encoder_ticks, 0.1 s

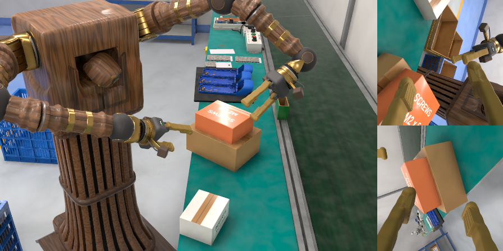R joints 97 27 63 106 -36 -11 -123, 425 80 154, 2 86 -50, -46 -44 -77, 68. L joints 121 18 -12 63 44 -94 -34, 522 278 224, -19 -79 -59, 10 -61 79, 74. Torso joints 346. Camera 1164 -498 772, -65 55 -52, 64 77 1
3154,2352,2768,3259,1639,1928,647,68,3423,2248,1908,2760,2543,983,1659,74,346

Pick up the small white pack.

3215,2312,2711,3162,1688,1847,744,75,3407,2277,1958,2782,2580,973,1622,77,346
